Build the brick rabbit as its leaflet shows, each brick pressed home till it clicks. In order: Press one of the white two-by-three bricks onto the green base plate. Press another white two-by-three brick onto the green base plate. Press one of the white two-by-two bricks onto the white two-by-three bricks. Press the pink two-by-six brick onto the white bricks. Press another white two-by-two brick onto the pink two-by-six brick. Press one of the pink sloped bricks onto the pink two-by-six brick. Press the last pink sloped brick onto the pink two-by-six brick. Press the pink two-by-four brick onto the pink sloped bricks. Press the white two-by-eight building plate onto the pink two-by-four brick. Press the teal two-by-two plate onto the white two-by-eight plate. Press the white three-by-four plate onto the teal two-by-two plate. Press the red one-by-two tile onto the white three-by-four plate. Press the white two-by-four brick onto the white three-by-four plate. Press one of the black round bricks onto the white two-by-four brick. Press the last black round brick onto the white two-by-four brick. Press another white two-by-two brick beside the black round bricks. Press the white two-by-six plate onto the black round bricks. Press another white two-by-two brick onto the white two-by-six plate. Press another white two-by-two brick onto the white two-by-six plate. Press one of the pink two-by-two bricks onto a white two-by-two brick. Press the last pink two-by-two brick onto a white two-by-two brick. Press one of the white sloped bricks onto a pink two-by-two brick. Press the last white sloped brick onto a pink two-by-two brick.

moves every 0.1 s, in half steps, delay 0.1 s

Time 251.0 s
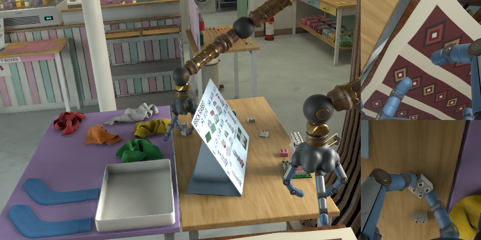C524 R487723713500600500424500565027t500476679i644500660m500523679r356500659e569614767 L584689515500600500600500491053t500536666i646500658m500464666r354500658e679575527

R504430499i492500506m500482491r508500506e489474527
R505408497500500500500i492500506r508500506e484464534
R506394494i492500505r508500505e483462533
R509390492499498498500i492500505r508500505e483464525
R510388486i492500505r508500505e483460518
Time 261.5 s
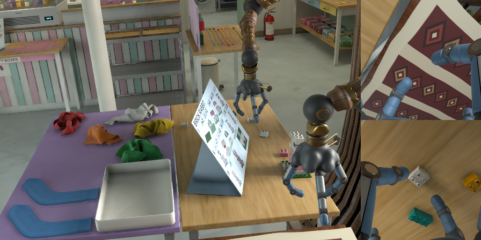C524 R570714737500600500400500494061t500460679i643500660m500541679r354500658e590599829 L584689515500600500600500491053t500536666i646500658m500464666r354500658e679576527

R506510506
R505518504t500505500m500495500
R505524504t500505500m500494500
R502526503t500505500m500494500
R502524503t500505500m500494500
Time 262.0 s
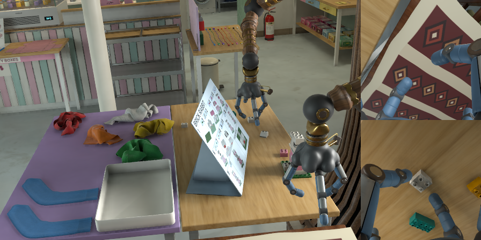C524 R571719737500600500400500494047t500467679i642500661m500534679r354500658e591602829 L584689515500600500600500491053t500536666i646500658m500464666r354500658e679576527

R504520502t500505500m500494500
R503512501t500505500m500494500e496502493
R501504502t500505500m500494500
Rt500505500m500494500
Rt500505500m500494500
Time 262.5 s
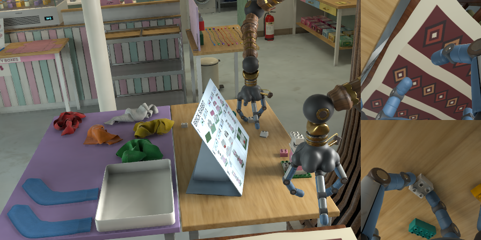C524 R571723737500600500400500494031t500475679i642500661m500525679r354500658e591604827 L584689515500600500600500491053t500536666i646500658m500464666r354500658e679576527

Rt500501499m500497498
R501498502t500505497i502500498m500491495r502500502
R502484496t500510494i498500501m500485491r507500506
R505468485t500513493i494500505m500482490r508500506
R511456459500502500500i493500505m500483491r508500506
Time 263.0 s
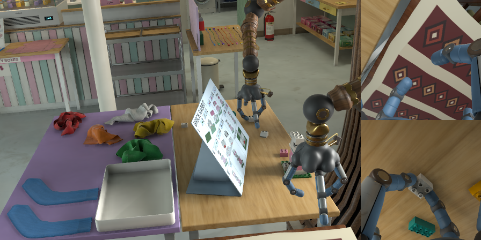C524 R571720736500600500400500494026t500476679i638500664m500522678r358500661e591603827 L584689515500600500600500491053t500536666i646500658m500464666r354500658e679576527

R518450433i495500504r508500506
R522452416500502500500i496500503r508500505e462514446
R522458409i494500504r508500505e459518434
R524460405500502500500i497500502r508500505e462524427
R526462404r508500505e466526422
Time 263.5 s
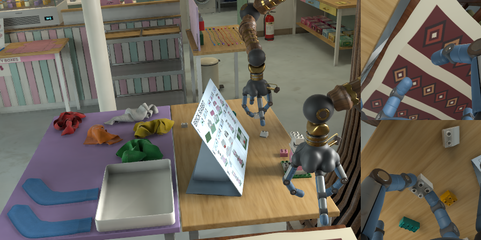C524 R576708715500600500400500496026t500477678i629500671m500522678r371500669e584606817 L584689515500600500600500491053t500536666i646500658m500464666r354500658e679576527

R524460405498502501500i498500501r508500505e468524418
R525460407r509500504e469522415
R525458407498502501500i497500501r508500504e471520412
R524456405i497500502e473516408
R523456406500502500500i496500502e475510404
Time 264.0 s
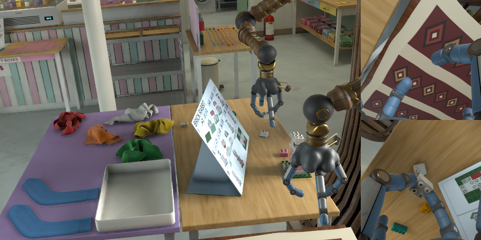C524 R582697688500600500400500498026t500477678i626500673m500522678r383500676e575612794 L584689515500600500600500491053t500536666i646500658m500464666r354500658e679576527

R524458408i495500502e477508403
R524458408498502501500i498500501e482504402
R525458407i497500501e485500400
R524460405498502501500i496500502e488496398
R526464404e492494396
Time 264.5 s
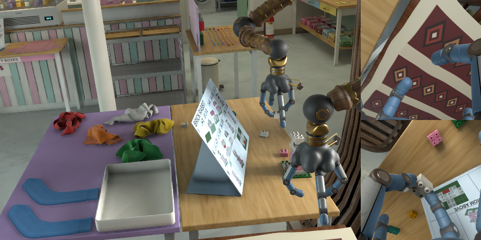C524 R588685662500600501400500500026t500477678i621500675m500522678r384500677e569613767 L584689515500600500600500491053t500536666i646500658m500464666r354500658e679575527

R525470403i496500501e498490394
R525476403498502501500e503488395
R526484404e510490398
R524494408e514492405
R517508424e516494422
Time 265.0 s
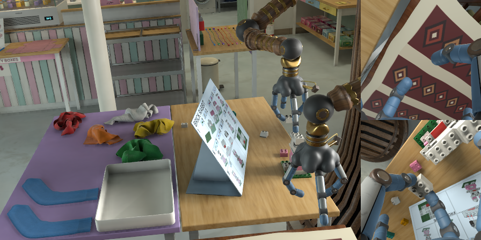C524 R595679634500600501400500502026t500477678i615500677m500522678r384500677e569611737 L584689515500600500600500491053t500536666i646500658m500464666r354500658e679575527

R513518444497502502500e516498444
R508520468
R502518489
R498510501497500499500
hold
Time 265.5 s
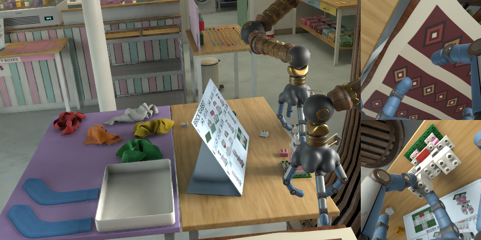C524 R597683622499600501400499503026t500477678i616500677m500522678r384500677e572611724 L584689515500600500600500491053t500536666i646500658m500464666r354500658e679575527

R502498503
hold
Rt500515492i501500500m500480489r499500499
R502502503t500522487i502500500m500470481r498500499
R502506503501498497500t500523486i501500500m500468479r499500500
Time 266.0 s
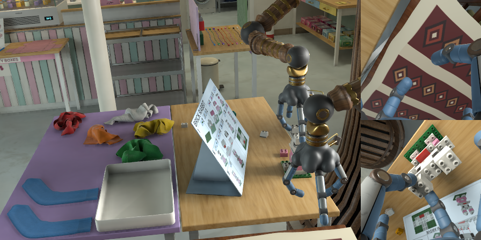C524 R597684623500600500400500503026t500477678i616500676m500522678r384500677e572611724 L584689515500600500600500491053t500536666i646500658m500464666r354500658e679575527

R501508502i499500500
R499506503r501500501
R501504502
R504502499
R505500504
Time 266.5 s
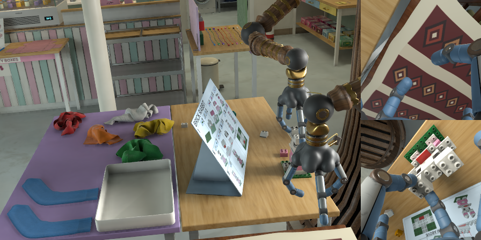C524 R597686623501600500400501502025t500478678i616500676m500522678r384500677e573612724 L584689515500600500600500491053t500536666i646500658m500464666r354500658e679575527

hold
R501500504
R501502502
R501506502
R501510502
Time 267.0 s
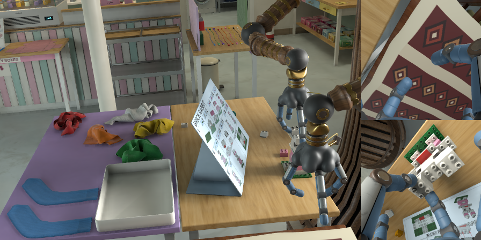C524 R597686623501600500400501502025t500478678i616500676m500522678r384500677e573612725 L584689515500600500600500491053t500536666i646500658m500464666r354500658e679575527

R500512500
R502512499
R501512497
R501514497
hold
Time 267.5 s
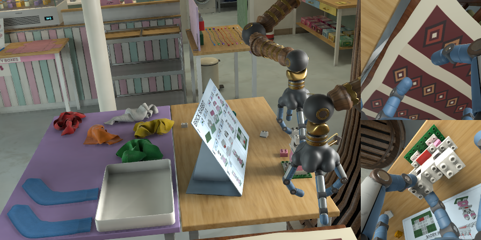C524 R597687622501600500400501502024t500478677i616500676m500522678r384500677e574613724 L584689515500600500600500491053t500536666i646500658m500464666r354500658e679575527

R502512499
R501506502
R502498503
R502498503
hold
hold
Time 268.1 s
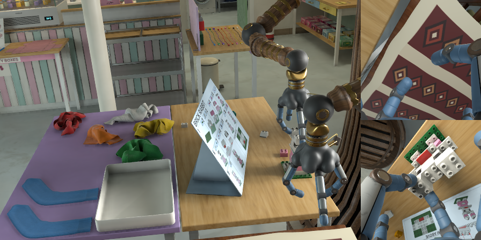C524 R597687622501600500400501502025t500478678i616500676m500522678r384500677e574613724 L584689515500600500600500491053t500536666i646500658m500464666r354500658e679576527

hold
Rt500517491m500475485
R503498501t500506497m500491496
Rt500499500m500501500e499492491
R502496503t500499500
R501484509t500498500m500501500
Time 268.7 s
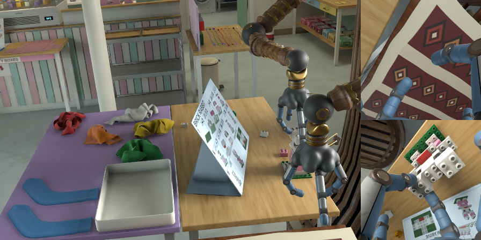C524 R597687622501600500400501502027t500477678i616500676m500523678r384500677e573612724 L584689515500600500600500491053t500536666i646500658m500464666r354500658e679575527

R498470518t500498499m500501499
R485464546500498500500t500494499i507500497m500506499r493500496
R474470574t500488500i518500490m500512500r483500490e475490564
R467484593500498500500t500487501i520500488m500515501r483500490e475494583
R463496601500496500500i519500487r484500489e482502593
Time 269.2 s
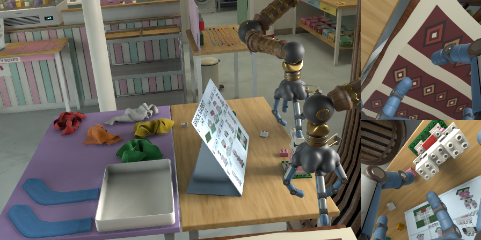C524 R595681629501600500400501501036t500471677i620500675m500527678r380500675e570611734 L584689515500600500600500491053t500536666i646500658m500464666r354500658e679575527

R460506603i514500490r486500490e490504598
R460512603503498501500r489500492e494500597
R461514602503496501500t500499500i505500496r493500494e499498597
R461516602r497500497e503496596
R459518601502498499500e507492595
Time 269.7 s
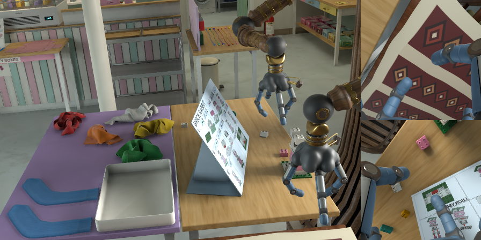C524 R583682659500600499400500497061t500460678i644500659m500540679r355500659e567612763 L584689515500600500600500491053t500536666i646500658m500464666r354500658e679575527

R459518601502496499500r497500497e511488593
R459518601r497500497e514486591
R459518598501498502500r497500497e517484589
R459518598501498502500r497500497e520482585
R457518599502496499500r497500497e522480581
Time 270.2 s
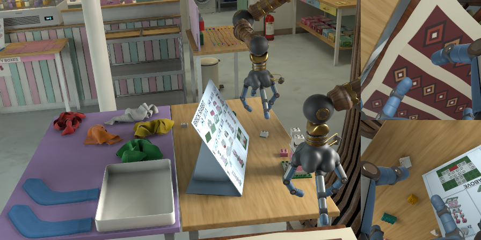C524 R571687686500600499400500495061t500459678i646500658m500541679r360500662e571608791 L584689515500600500600500491053t500536666i646500658m500464666r354500658e679575527

R457520599502496499500r497500497e525478579
R456520598r497500497e529478574
R458520597501498502500r497500497e530478569
R456520598r496500496e530476564
R456518598500498500500e529476560
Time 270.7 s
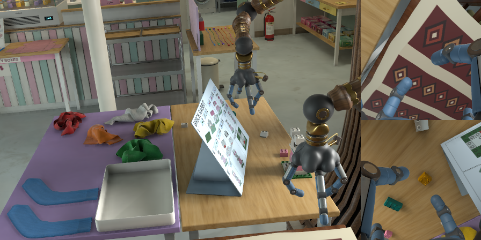C524 R559693714500600500400500492062t500459678i646500658m500541679r363500665e580602814 L584689515500600500600500491053t500536666i646500658m500464666r354500658e679575527

R456518598500498500500r494500495e530474557
R456520598500498500500
R456520598500498500500
R456518598500498500500r495500496
R456518598501498502500r495500496e522478533
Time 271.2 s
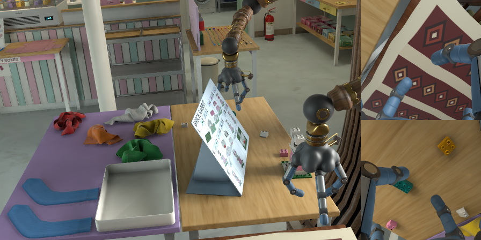C524 R546699740501600499401501489062t500459678i646500658m500541679r361500664e590596830 L584689515500600500600500491053t500536666i646500658m500464666r354500658e679576527

R455518596501498502500r495500496e519476528
R455518596r496500496e518484524
R454518597500498500500r497500497e519488521
R454518597e515492516
R454518597501498502500e512494511
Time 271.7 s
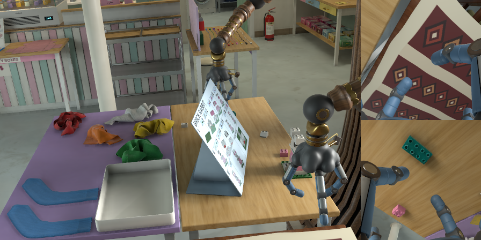C524 R533704767501600500401501487062t500459678i646500658m500541679r355500659e597591839 L584689515500600500600500491053t500536666i646500658m500464666r354500658e679576527

R455518596501498502500e508496509
R455518592e505500504
R457520588501498502500e502504499
R464522576e496508493
R472522559e495510492
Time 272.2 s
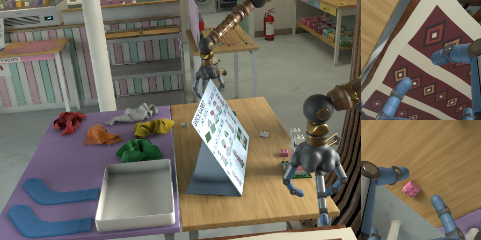C524 R520710793500600500401500485062t500459678i646500658m500541679r354500658e599590842 L584689515500600500600500491053t500536666i646500658m500464666r354500658e679576527

R482518535
R493512519
R500506507
R502502503
hold
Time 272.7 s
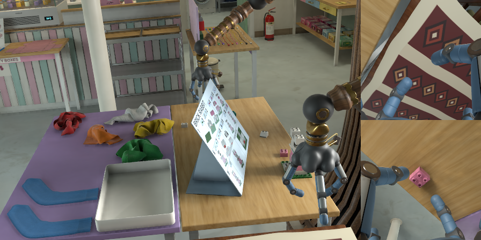C524 R516714802500600500401500485062t500459678i646500658m500541679r354500658e599593840 L584689515500600500600500491053t500536666i646500658m500464666r354500658e679576527

hold
R502512503t500504500m500495500
R501524504
R502532503t500504500m500495500
R501532502t500504500m500495500
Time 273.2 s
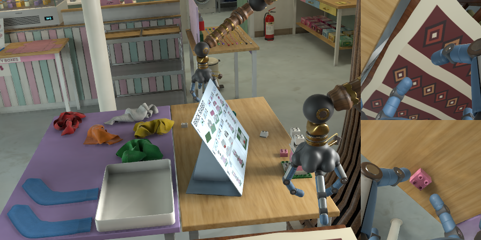C524 R516718803500600500401500485054t500463678i646500658m500537679r354500658e599594839 L584689515500600500600500491053t500536666i646500658m500464666r354500658e679576527

R501524502t500504500m500495500
R503516501t500504500m500495500
Rt500504500m500495500
Rt500504500m500495500
Rt500504500m500495500
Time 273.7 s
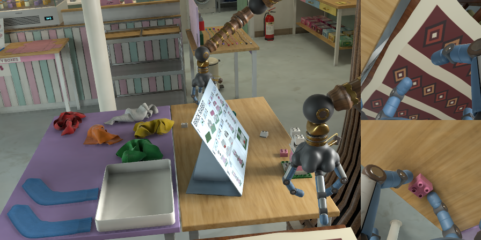C524 R516723803500600500401500485041t500469679i646500658m500530679r354500658e599598837 L584689515500600500600500491053t500536666i646500658m500464666r354500658e679576527

Rt500504500m500495500
Rt500504500m500495500
Rt500504500m500495500
Rt500504501m500494500
Rt500501500m500498499
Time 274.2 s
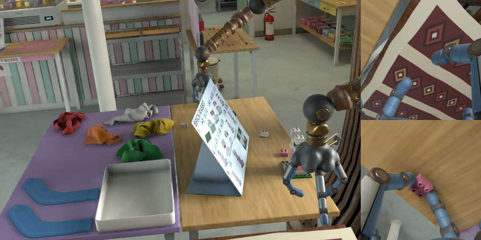C524 R516723803500600500401500485029t500475679i646500658m500523680r354500658e599598837 L584689515500600500600500491053t500536666i646500658m500464666r354500658e679576527

Rt500504497i498500502m500492495r503500502
Rt500509494i493500506m500485491r508500506
R503498501t500512493i492500506m500483490r508500506
R506484494i492500506m500484492r508500506e495488503
R513470484500502500500i492500506r508500506e499480510
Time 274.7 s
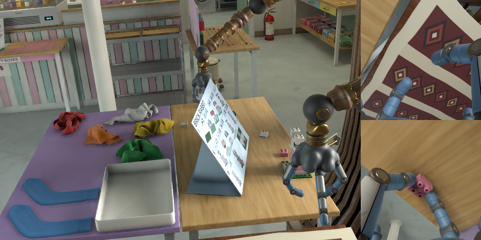C524 R516722802500600500401500485026t500476678i638500663m500521678r362500663e599598837 L584689515500600500600500491053t500536666i646500658m500464666r354500658e679576527

R528462458i492500505r508500505e503480512
R541460430i492500505r508500505e502482511
R547464414i492500505m500484491r508500505e498488504
R551470410i492500505r507500504e493496497
R550472408499502498500i491500505r507500504e490500492
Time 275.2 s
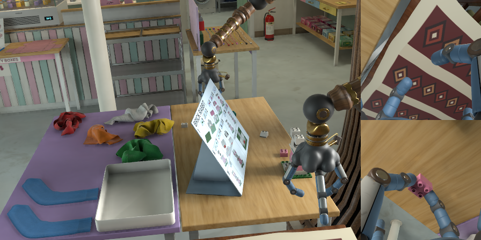C524 R525713785499600501401499486026t500476678i627500671m500521678r373500671e600593841 L584689515500600500600500491053t500536666i646500658m500464666r354500658e679576527

R551474407t500511495i491500504r507500504e487504487
R550478405i493500504r506500503e482508480
R550480405r506500503e477510476
R549478406497502499500e475514473
R548478404e475518469
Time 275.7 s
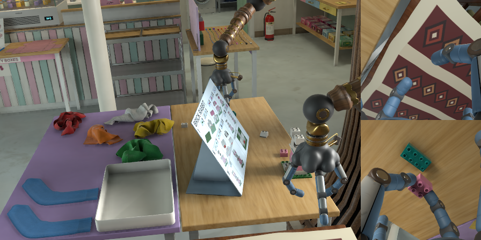C524 R539706759500600500401500487026t500476678i617500677m500521678r383500676e596594837 L584689515500600500600500491053t500536666i646500658m500464666r354500658e679576527

R548476404500502500500e470520462
R546476406500502500500e466520455
R546478406e466522451
R545478404499502498500e464524445
R544476402e462524439
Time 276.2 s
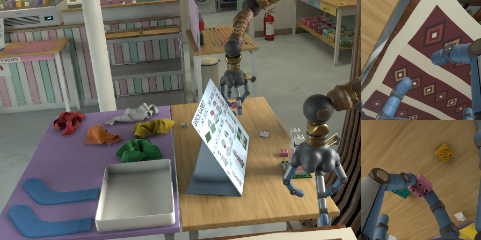C524 R551700732500600500401500489026t500476678i616500677m500521678r384500677e588599827 L584689515500600500600500491053t500536666i646500658m500464666r354500658e679576527

R544476402500502500500e463524433
R542476403500502500500e465526428
R542476403498504501500e464524423
R542476403e466522419
R539476403499502498500e468520414
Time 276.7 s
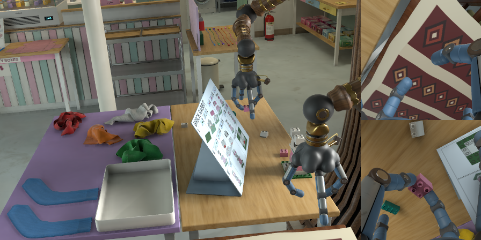C524 R562693704499600500400499492026t500476678i616500677m500521678r384500677e578606808 L584689515500600500600500491053t500536666i646500658m500464666r354500658e679576527

R538478401499502498500e470520407
R538478401498502501500e474518405
R538476401498504501500e476514401
R538476401e479510399
R538478401498502501500e485508397
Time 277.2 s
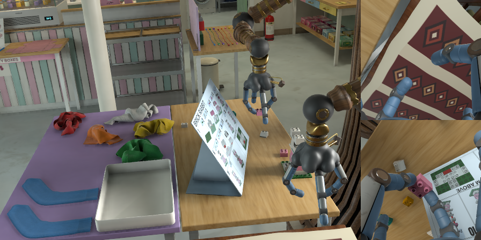C524 R572687675500600500400500495026t500476678i616500677m500521678r384500677e570611782 L584689515500600500600500491053t500536666i646500658m500464666r354500658e679576527

R536478402498504501500t500512494m500485492e489504395
R535478400e493500395
R537478399498502501500e498498394
R538478401498504501500e502494394
R538478401e506490396
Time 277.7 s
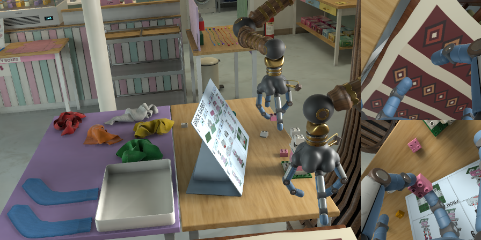C524 R582681647500600501400500498026t500476678i616500677m500521678r384500677e567611753 L584689515500600500600500491053t500536666i646500658m500464666r354500658e679575527

R536478402497502499500e509486396
R536480402e514484398
R536482402497502502500e522482398
R537486407497504502500e525482403
R532494422e526486419
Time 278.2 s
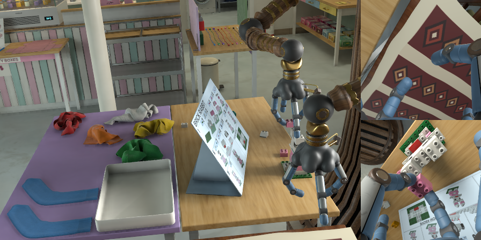C524 R592676619500600501400500501026t500476678i616500677m500521678r384500677e570607724 L584689515500600500600500491053t500536666i646500658m500464666r354500658e679575527

R523502440e525490436
R514508462
R506512484
R502510499
hold
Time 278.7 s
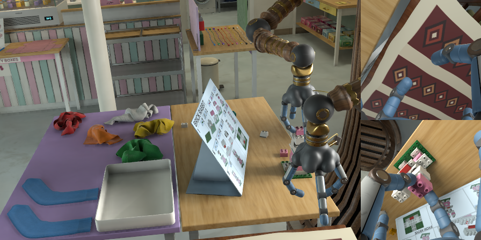C524 R597678606500600500400500502026t500476678i616500677m500521678r384500677e576605709 L584689515500600500600500491053t500536666i646500658m500464666r354500658e679575527

hold
hold
R502502503501502497500t500514492i501500499m499482490r499500500
R502508503t500521487m499472482
R499508503t500523486m500470481
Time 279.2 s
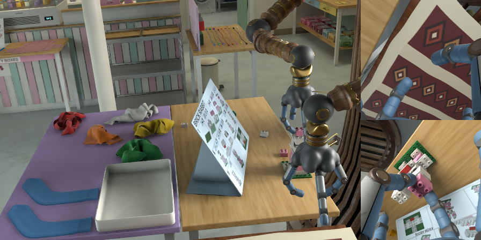C524 R597679606501600500400501502026t500476678i616500677m500521678r383500677e576606709 L584689515500600500600500491053t500536666i646500658m500464666r354500658e679575527

R499506503t500522487i499500500r501500500
R503504501m500469480
R506502501
R505500504
hold
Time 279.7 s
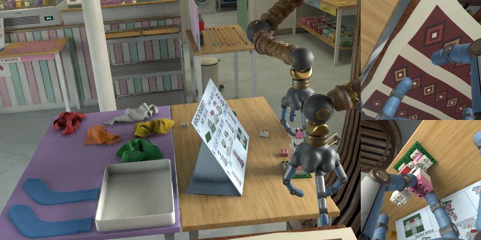C524 R597681606501600500400501502025t500477677i615500677m500521678r384500677e577607709 L584689515500600500600500491053t500536666i646500658m500464666r354500658e679575527

hold
R502500503
R501504502
R501508502
R502510503
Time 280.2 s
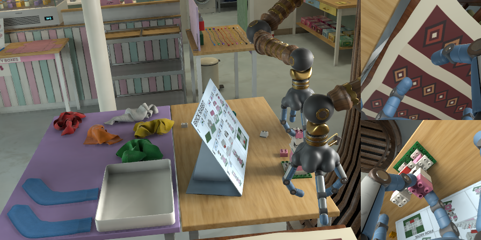C524 R597681606501600500400501502025t500477677i615500677m500521678r384500677e577607709 L584689515500600500600500491053t500536666i646500658m500464666r354500658e679575527

R502512506
R501514509
R501514509
hold
hold
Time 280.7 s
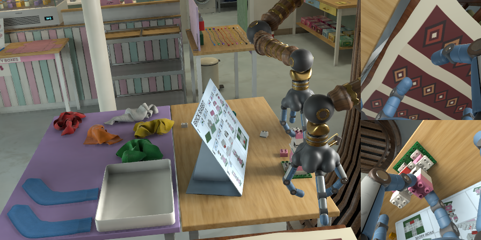C524 R597682606501600499400501502025t500477677i615500677m501521678r384500677e577608710 L584689515500600500600500491053t500536666i646500658m500464666r354500658e679575527

R503504505
R502498503
R501498502
hold
R504498502
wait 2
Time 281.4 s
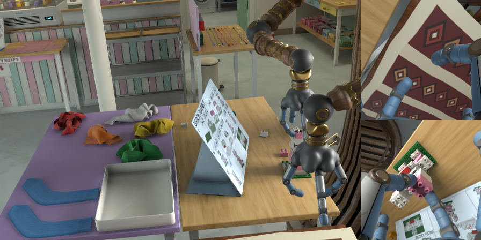C524 R596682607501600500400501502025t500477677i615500677m500521678r384500677e577608710 L584689515500600500600500491053t500536666i646500658m500464666r354500658e679575527

hold
Rt500511494m500484491
Rt500499500m500499500
R501498502m500501500
R502496503t500499500m500501500
R503484508500498500500t500499499m500502499e493488497
R503474512500494500500t500498499m500502499
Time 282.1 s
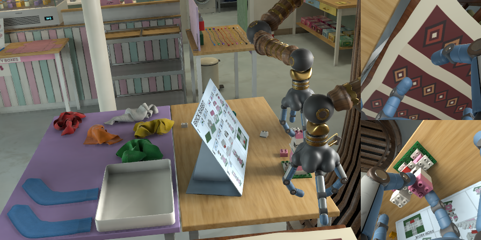C524 R597681607501600500400501502030t500474678i615500677m500524679r384500677e577608710 L584689515500600500600500491053t500536666i646500658m500464666r354500658e679575527

R503476527500486500500t500490500i513500494m500511500r488500494
R504486543500478500500t500485501i517500491m500516501r483500491
R505500552500470500500t500488501i517500490r479500487
R504512557500466500500t500495501i516500489r482500488e481500541
R499520558500464500500t500499501i514500490r488500491
